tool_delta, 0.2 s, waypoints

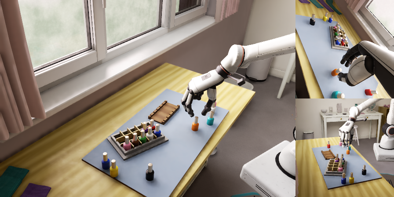R 244 674 951, 0 100 0, -100 0 -1, 33, tips 21 39 176, 34 93 178, 9 94 177, -14 57 94, -30 56 84. Camera 782, 2 54 84, 100 -3 0

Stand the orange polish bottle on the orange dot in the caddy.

R500501515500500500492t500504500i500496500m500496500r500500500l500500500
